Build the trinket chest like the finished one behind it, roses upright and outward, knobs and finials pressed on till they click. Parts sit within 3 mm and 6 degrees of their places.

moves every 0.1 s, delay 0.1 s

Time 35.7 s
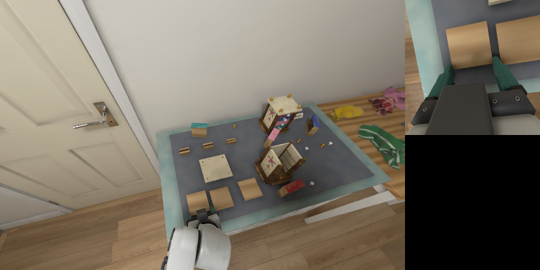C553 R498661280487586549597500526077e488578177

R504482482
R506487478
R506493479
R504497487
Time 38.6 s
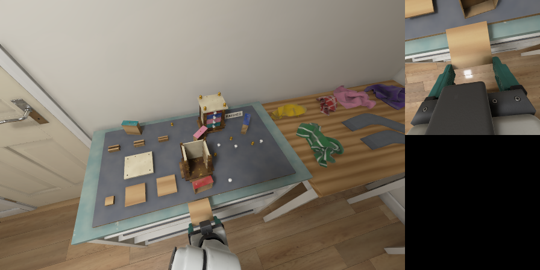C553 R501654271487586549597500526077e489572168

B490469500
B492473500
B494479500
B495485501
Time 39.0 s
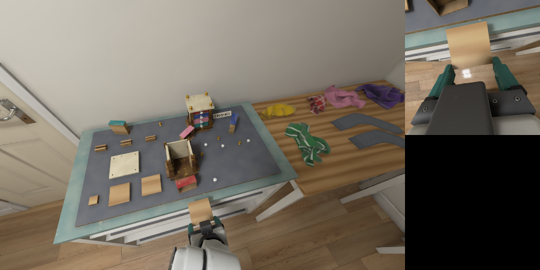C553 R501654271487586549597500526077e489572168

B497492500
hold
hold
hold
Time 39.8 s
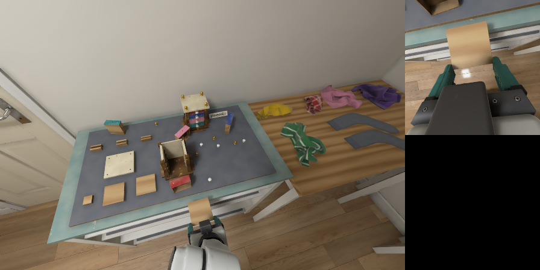C553 R500653272487586549597500526077e488571168

R475474525
R472472532
R471474535
R475480534
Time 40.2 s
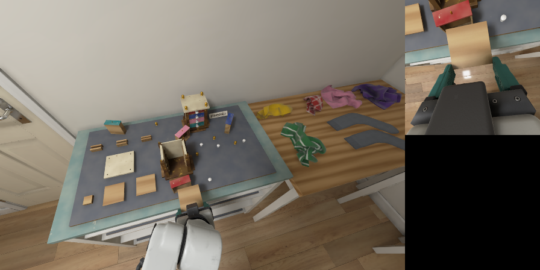C553 R490643282487587548597500526077e479566177

R479486530
R486493524
R491497518
R496499510
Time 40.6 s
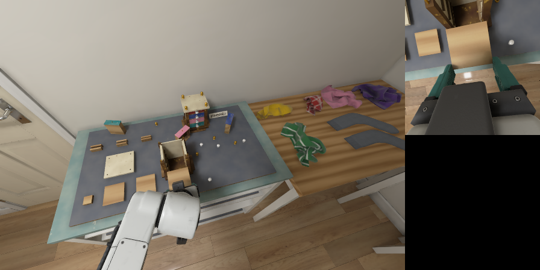C553 R481637295487587548597500526077e473562189

hold
hold
hold
R499501504
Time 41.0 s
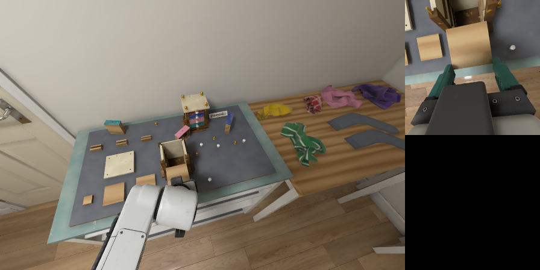C553 R480637298487586549597500526077e472562191

R499502508
R498501511
R497500511
R498500507
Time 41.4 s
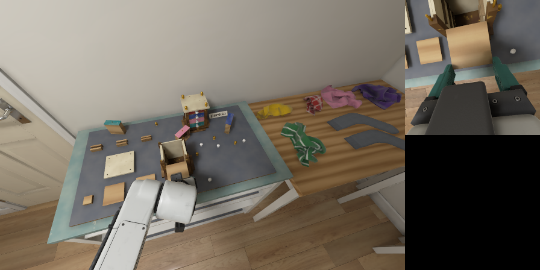C553 R479638302487587548597500526077e471563195

hold
hold
R497499510
R495499520
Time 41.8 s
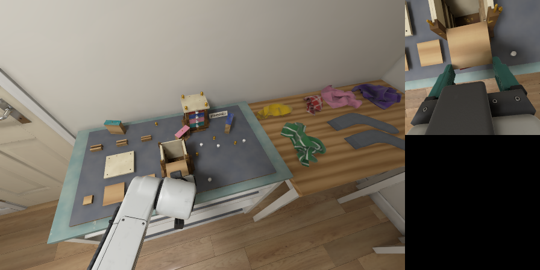C553 R479638303487586549597500526077e471564196

R494500526e495500526
R493500526e495499526
R494501520
R496502513500500500510
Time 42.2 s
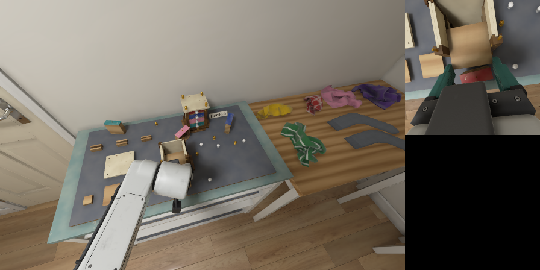C553 R476638314487587548597500526077e469564207

R499501506500500500509
hold
hold
hold
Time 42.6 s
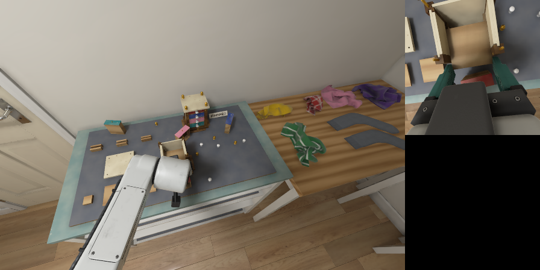C553 R475638316487587548597500526079e469564209

hold
R500500499
R501501495
R502502491
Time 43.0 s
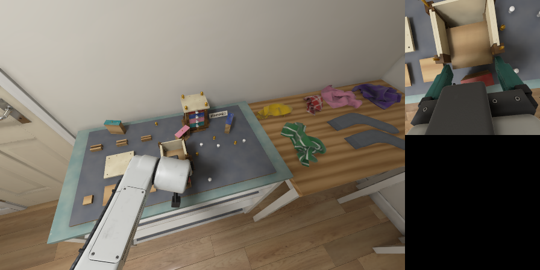C553 R475638315487587548597500526086e469564209

R503503489
R503503490500500500470
R502502494
R501500498
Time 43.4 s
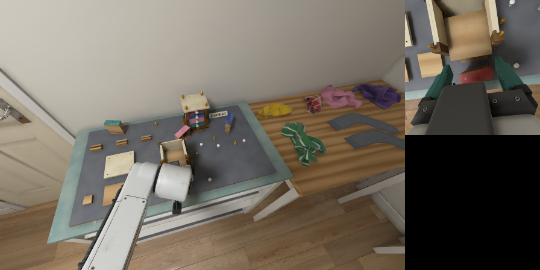C553 R476640311487587548596500526086e470565205

hold
hold
hold
hold
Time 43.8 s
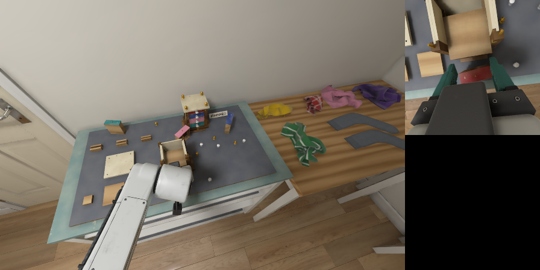C553 R476640311487587548597500526058e470565204

hold
R500500501
R498500509
R496500517
R495499519
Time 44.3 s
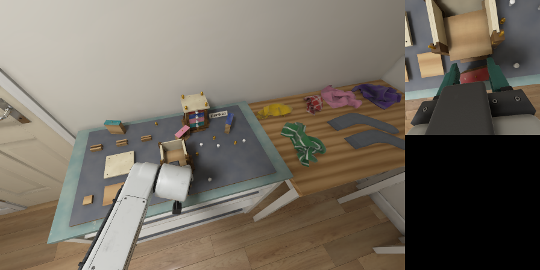C553 R476640312487587548597500526056e470565206

R496499515
R498500508
hold
R500499500
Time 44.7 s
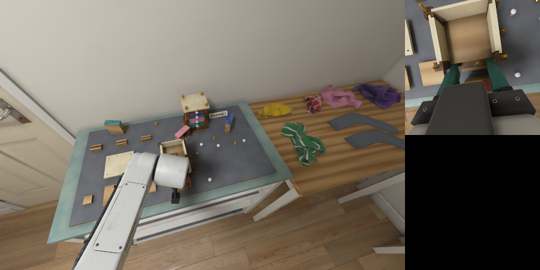C553 R474640319487587548597500526056e470565212

hold
R500499499
R502499493
R504500485e500497486
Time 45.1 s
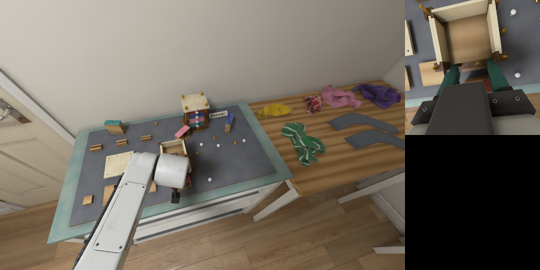C553 R474640319487587548597500526056e470565212

R504500482
R505499481500501500470
R510496480498507501500
R517491479495514502500
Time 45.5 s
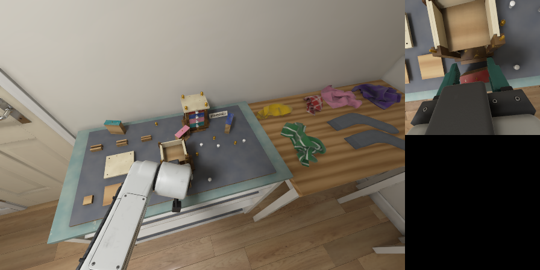C553 R476640312487587548597500526056e470565205

R529488480492523503500
R540488483489532503500
R546498495489538502500
R547511509490540501500e492484549
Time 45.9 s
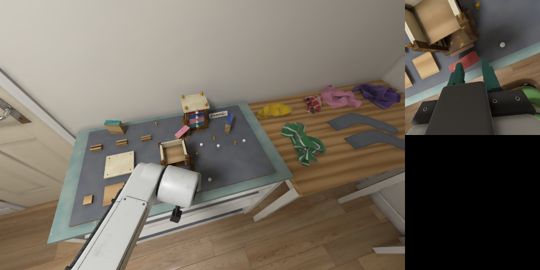C553 R488635303498591541600505493032e466554205

R541526519493537500500
R532536523495531499500
R520539520497523499500
R510535514499516499500
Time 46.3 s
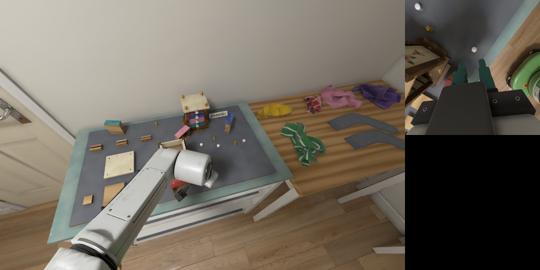C553 R505645310516595527582502443026e466554225

R503527507500510499500
R501519502500506499500
R500509501500503500500
hold
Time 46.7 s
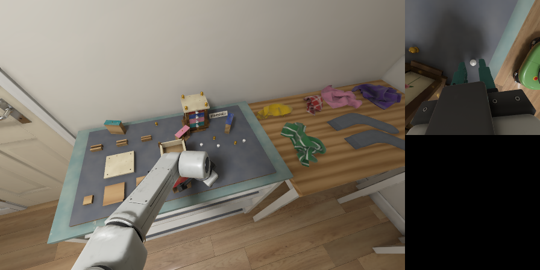C553 R507657314522595522571500430026e470563232

hold
R500500499
hold
hold
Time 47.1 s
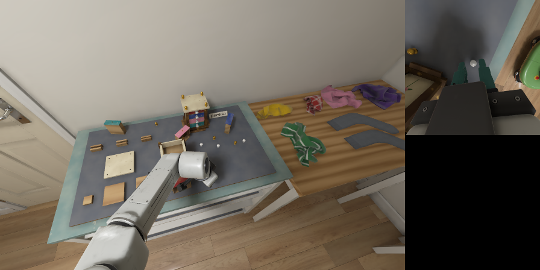C553 R507658314522595522571500429026e470563232

R500507500e501502502
R500514500e504507503
R500515499e504508502
R500511499500500500474
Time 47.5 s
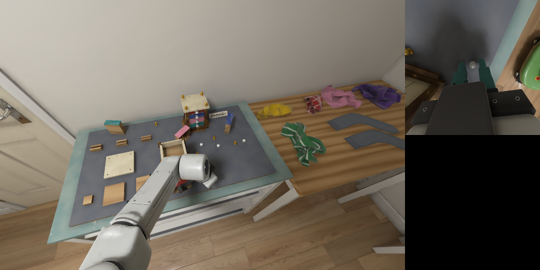C553 R507662314522595522571500429026e471565233

hold
hold
hold
R500500500
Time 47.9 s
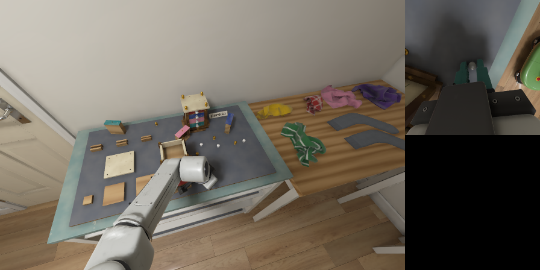C553 R507664313522595522571500429015e472566233

hold
hold
hold
R501489500500497500500
R502477499499492500500
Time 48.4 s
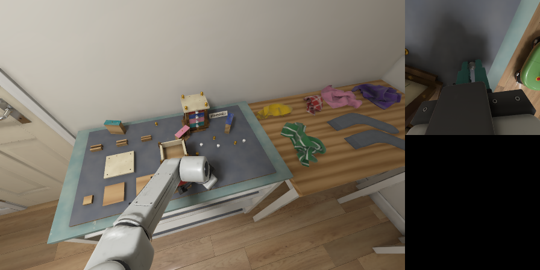C553 R507664313522595522571500430013e472566233

R499466495498480501500
R493460490497468502500
R477458486497458502500
R460460485498453501500e490479469
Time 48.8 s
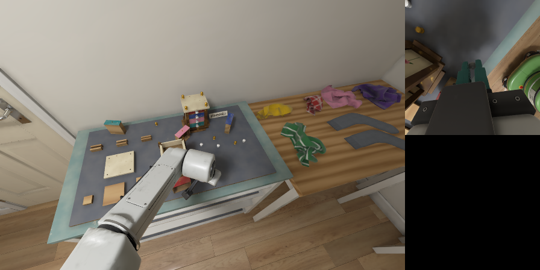C553 R505649311512596525591500458013e467558230

R448469487501454500500e493484466
R445480491503459500500e497492471
R456494494503467500500
R471504496502477500500
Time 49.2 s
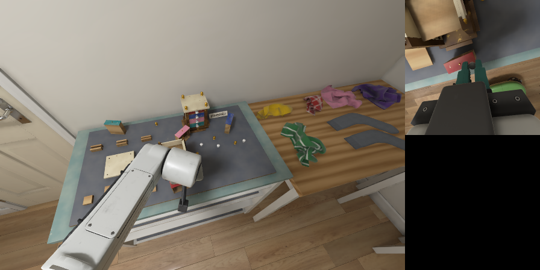C553 R484637306494596529598500521013e465551216

R486506499502488501500
hold
R500500500500499500500
hold
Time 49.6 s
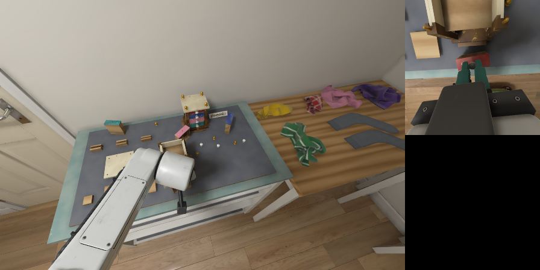C553 R479639305489595529593500536013e465554213

R501501500
R501506500
R500511499
R500511499
